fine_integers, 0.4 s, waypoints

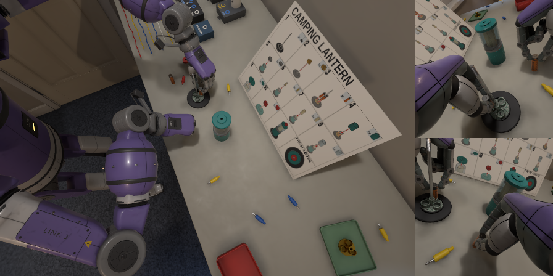R 439 -110 51, 6 20 -98, 94 -33 -1, 2, tips 16 34 124, 16 58 125, 7 45 63, -10 43 55. L 535 2 64, -18 -10 -98, -49 87 0, 5, tips 15 -33 124, 16 -62 125, 6 -44 74, -10 -40 66. Base. Camera 457 -393 681, 5 32 -94, 93 -37 -8
43940,-10977,5086,-24509,-17371,-2429,219,1554,3415,12375,1615,5801,12499,657,4466,6258,-997,4304,5549,53536,193,6427,7379,-28414,765,499,1544,-3262,12440,1584,-6162,12549,624,-4359,7416,-971,-4036,6557,0,0,0

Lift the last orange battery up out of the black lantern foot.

43858,-10947,4871,-24535,-17398,-2469,544,1537,3123,12382,1579,6093,12512,653,4472,6256,-990,4128,5720,53536,127,6409,7380,-28413,766,0,1583,-3748,12366,1584,-5662,12549,618,-4284,7334,-977,-4110,6496,-76,12,-4
